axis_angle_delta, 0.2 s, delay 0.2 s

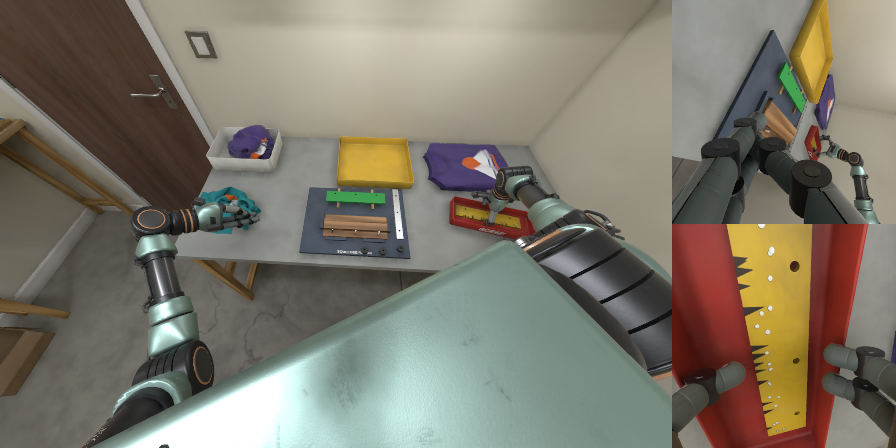R 325 -777 838, 2 -29 -96, 74 -64 21, 58, tips 0 -38 136, 12 37 138, -12 36 136. L 573 35 1008, 18 -85 -50, 10 -49 87, 0, tips 0 -23 140, 12 -23 157, -12 -22 157. Base. Camera 116 -31 1554, 48 -22 -85, -42 -91 0

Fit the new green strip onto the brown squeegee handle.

right position: 0.0 0.0 5.1; rotation: 0.64 0.74 0.18 0.2; gripper: 5.7; thumb: 0.0 0.0 0.0; index: 0.0 0.0 0.0; middle: 0.0 0.0 -0.1
left position: 0.0 0.0 0.0; rotation: -0.96 -0.26 0.05 0.1; thumb: 0.0 -1.1 -0.8; index: 0.0 0.4 0.0; middle: 0.0 0.7 -0.2
base: 0.0 0.0 0.0
